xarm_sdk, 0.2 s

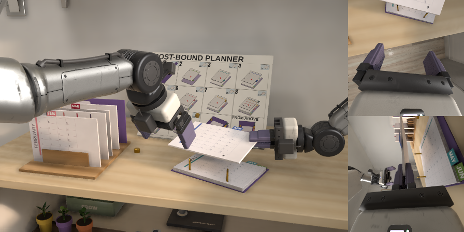R 151 -205 854, 45 89 -7, 13 -15 -98, 4. L 60 45 926, 34 -40 -85, -77 -64 0, 94. Base. Camera -636 216 1184, 92 -25 -29, -26 -96 -1
right.set_servo_cartesian([150.9, -205.1, 853.6, -94.3, -10.7, -26.3])
right.set_gripper_position(35)
left.set_servo_cartesian([60.1, 45.0, 926.5, -179.8, -32.0, -50.2])
left.set_gripper_position(850)
base.move(0.0, 0.0, 0.0)

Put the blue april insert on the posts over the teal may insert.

right.set_servo_cartesian([142.0, -213.5, 837.0, -93.0, -6.8, -26.8])
right.set_gripper_position(0)
left.set_servo_cartesian([60.3, 45.2, 926.5, -179.7, -32.0, -50.2])
base.move(0.0, 0.1, 0.0)
